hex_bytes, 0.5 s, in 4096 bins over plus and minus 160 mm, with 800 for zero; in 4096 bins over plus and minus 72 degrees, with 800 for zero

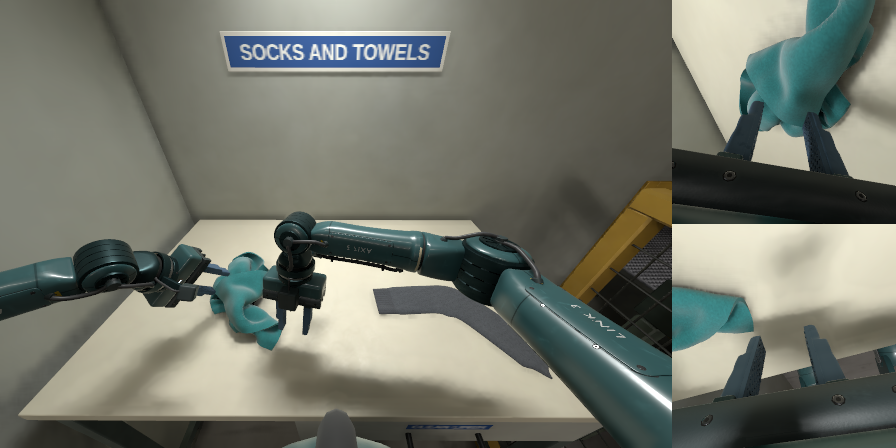R -86 430 268, -9 97 -21, 98 5 -18, 40. L -276 397 355, 28 78 56, -58 60 -55, 41. Base. Head 0 34. Camera 1321, 0 56 83, 100 0 0

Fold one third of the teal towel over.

75F5D19088967E0A64AC173996D8718647B0777AB1800800800800800
